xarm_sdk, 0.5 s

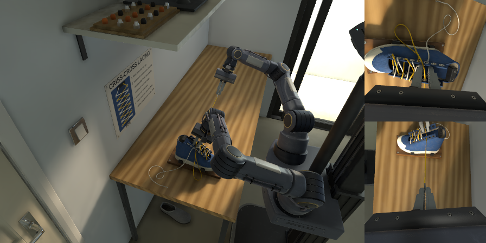R 479 -310 307, 21 39 -89, 97 1 23, 3. L 532 -27 160, 36 -3 -93, 93 -7 36, 13. Base. Camera 363 818 1047, 21 -73 -65, -96 -28 0
right.set_servo_cartesian([478.8, -309.8, 307.1, 165.4, -22.4, 96.0])
right.set_gripper_position(20)
left.set_servo_cartesian([531.8, -26.8, 159.5, 158.8, 0.1, 85.6])
left.set_gripper_position(97)
base.move(0.0, 0.0, 0.0)

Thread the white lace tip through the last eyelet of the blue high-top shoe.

right.set_servo_cartesian([453.7, -404.7, 384.6, 176.4, -6.7, 88.2])
right.set_gripper_position(24)
left.set_servo_cartesian([531.8, -26.0, 159.3, 158.9, 0.0, 85.5])
